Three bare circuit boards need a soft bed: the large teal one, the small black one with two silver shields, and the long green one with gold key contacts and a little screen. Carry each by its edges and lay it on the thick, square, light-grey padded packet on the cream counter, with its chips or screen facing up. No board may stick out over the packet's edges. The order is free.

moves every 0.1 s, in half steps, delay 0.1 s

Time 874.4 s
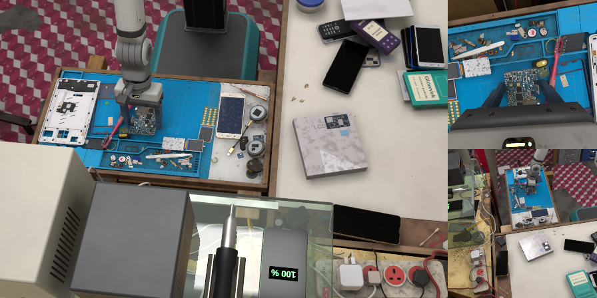C562 R439778412495596473401500516075e448639470

R500502500500500500496
hold
hold
hold
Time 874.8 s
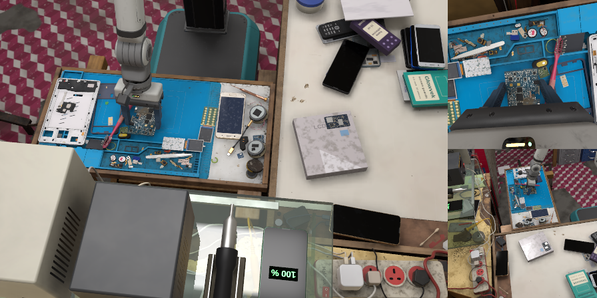C562 R439778412495596473401500516071e448639470

R500498502
R500492502
R502478500
R509466498
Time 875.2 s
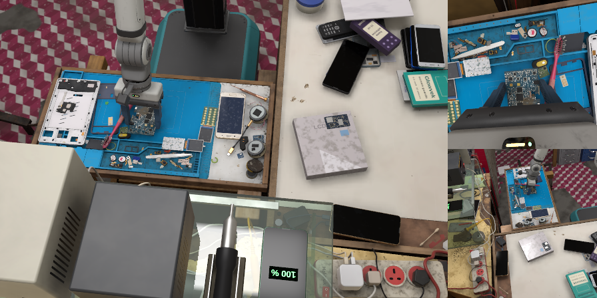C562 R439777412495596473401500516071e448638471

R519458496
R532458494
R530468494
R517484497
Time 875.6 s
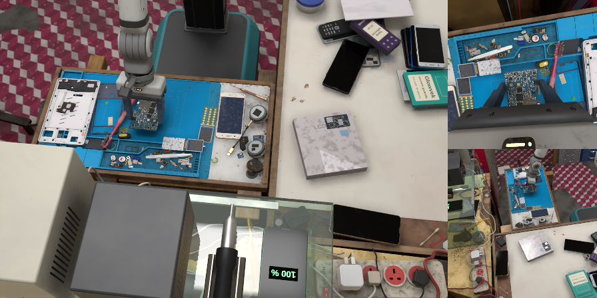C562 R442769412495596473401500516071e451632474

hold
hold
R517490497
R538480492500498500500
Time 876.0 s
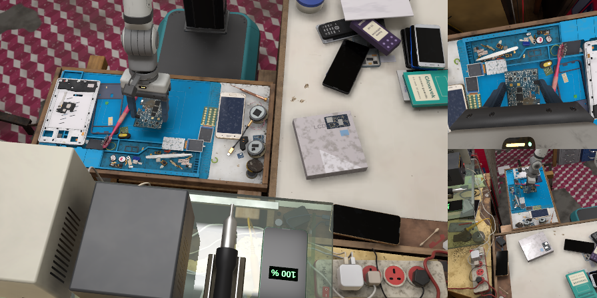C562 R445767411495596473401500516071e452631474

R564468487500494500500
R581464482500494500500
R596468481500494498500
R604476481500492498500
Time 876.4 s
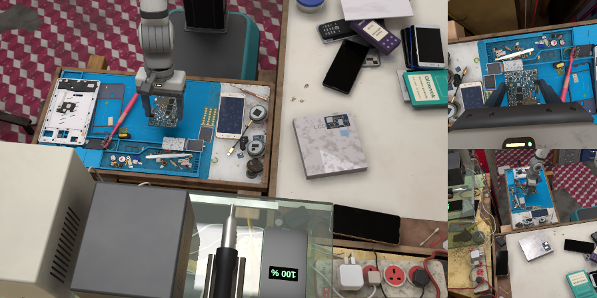C562 R457761408496596473401500513071e460627476

R606486479500492500500
R606492479500490500500
R606498479500490498500
R606500481500492498500
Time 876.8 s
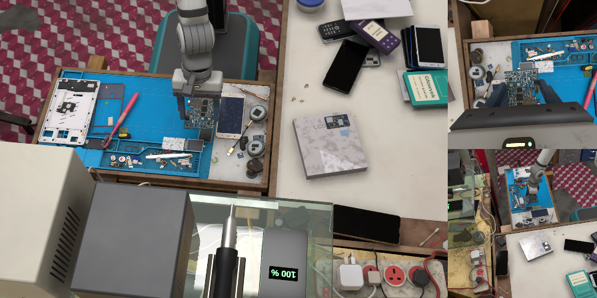C562 R477758405497596473400500508071e474627476

R606500479500492500500
R606498479500492500500
R606500479500492500500
R606500479498492498500
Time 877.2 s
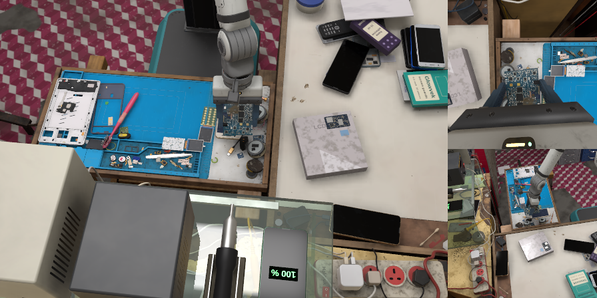C562 R503757399499596473400500501071e486632476

R606500481498490498500
R606498481500490500500
R606498479500492500500
R606502479500492500500
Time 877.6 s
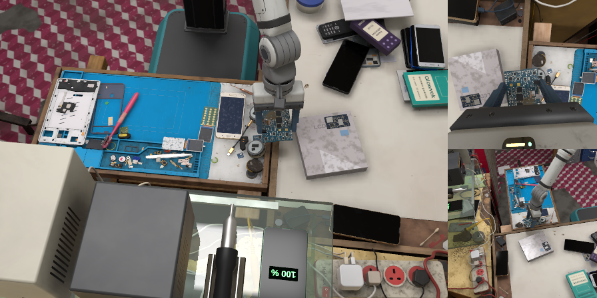C562 R524758396501596473400500495071e498640475

R604508479500490500500
R602512478498492498500
R598516481498494498500
R589520484500494500500
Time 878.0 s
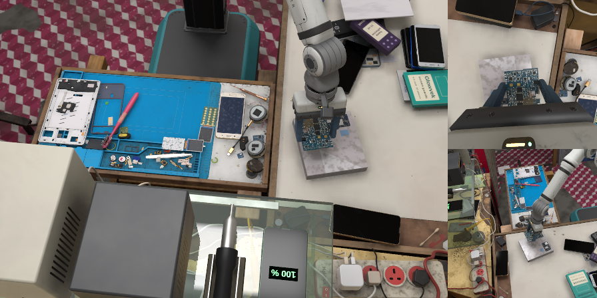C562 R550759390503596473401500488071e509654475

R568518487500494500500
R543512490
R521504496498498498500
hold
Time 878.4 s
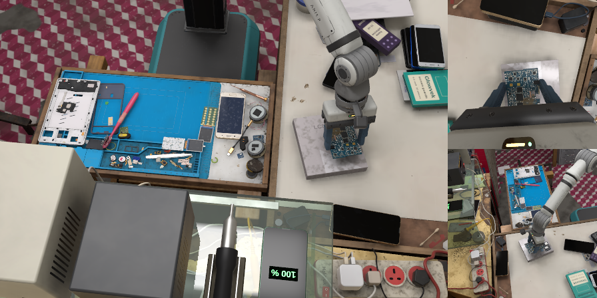C562 R564763388504596474401500485071e516670475

hold
hold
hold
R499514496
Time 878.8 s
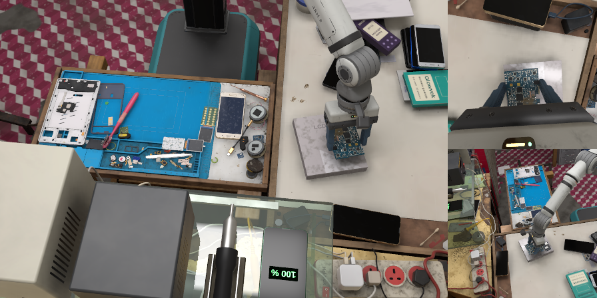C562 R566763387505596473401500484071e516671475

R499528494
R499532496
R500522498
R500516500
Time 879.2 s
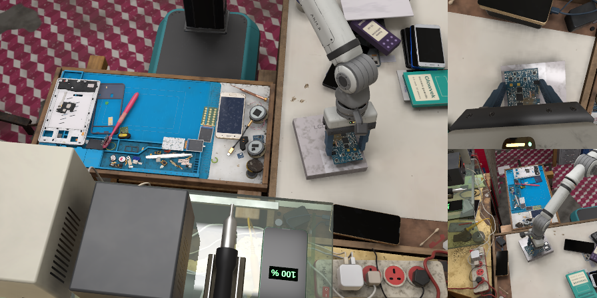C562 R565768386504596473401500484071e516676475

R500514500
R500510502
hold
R500498500
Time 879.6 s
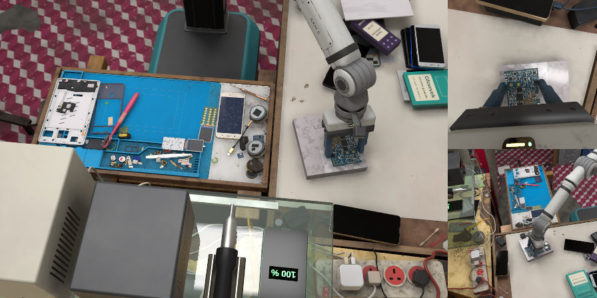C562 R565771386505596473401500484071e516679474

hold
R498500500500500500510
R500500500500500500509
hold
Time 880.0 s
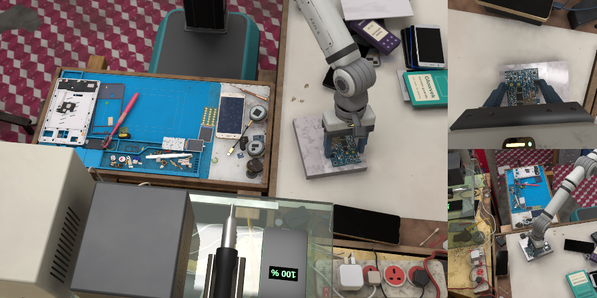C562 R565771386505596473401500484077e516679474

hold
R500498500
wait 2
R498480500
R494462501500500500496
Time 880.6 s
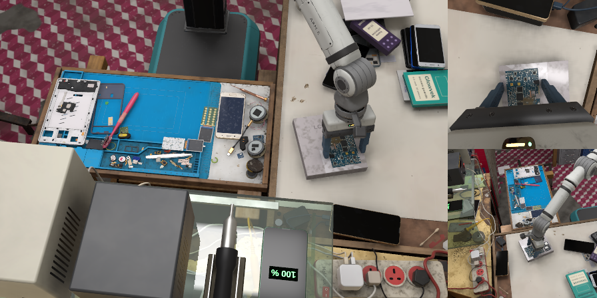C562 R565771386505596473401500484080e516679474

R476454505500504500500
R453458509502508500500
R428462514504512499500
R409470518506514499496
